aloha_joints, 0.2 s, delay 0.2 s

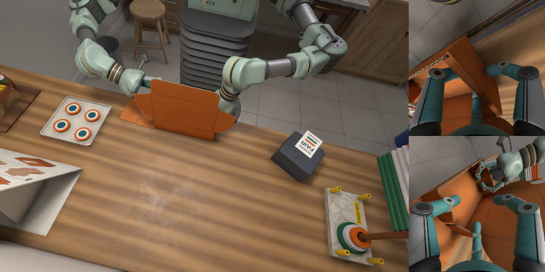R joints 65 46 -67 86 -67 68 148, 543 -104 86, 3 91 -41, 83 21 51, 67, tips 0 -42 144, 36 21 144, -36 21 145. L joints 88 26 -92 91 -119 94 127, 541 73 22, 6 -15 -99, 0 99 -15, 23, tips 0 28 133, 12 -8 134, -15 -9 133. Torso joints 256. Base. Camera 958 58 633, -50 -1 -87, -20 97 11
[1.537, 0.451, -1.597, 1.583, -2.077, 1.633, 2.216, 0.16, 0.000, 0.028, 0.133, 0.012, -0.008, 0.134, -0.015, -0.009, 0.133, 1.142, 0.802, -1.173, 1.502, -1.175, 1.180, 2.589, 0.47, 0.000, -0.042, 0.144, 0.036, 0.021, 0.144, -0.036, 0.021, 0.145, 0.256, 0.000, 0.000, 0.000]

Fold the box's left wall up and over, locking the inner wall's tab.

[1.519, 0.466, -1.581, 1.582, -2.066, 1.613, 2.203, 0.15, 0.000, 0.033, 0.134, 0.004, -0.002, 0.132, -0.015, -0.009, 0.133, 1.113, 0.793, -1.175, 1.478, -1.166, 1.183, 2.561, 0.57, 0.000, -0.049, 0.145, 0.036, 0.021, 0.144, -0.052, 0.016, 0.144, 0.255, 0.000, 0.000, 0.000]
